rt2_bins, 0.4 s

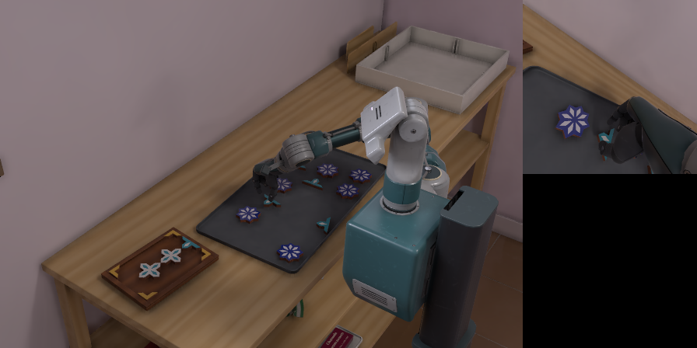R 547 -211 893, 2 0 -100, 98 -18 2, 18, tips 15 24 124, 15 71 126, 6 43 74, -10 40 66, -21 39 59. Base. Camera -396 1088 2091, 48 -66 -58, -81 -59 0

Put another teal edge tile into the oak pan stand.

0 126 119 120 128 128 128 206 128 128 128 128 128 128 128 128 128 128 128 128 128 128 128 128 128 128
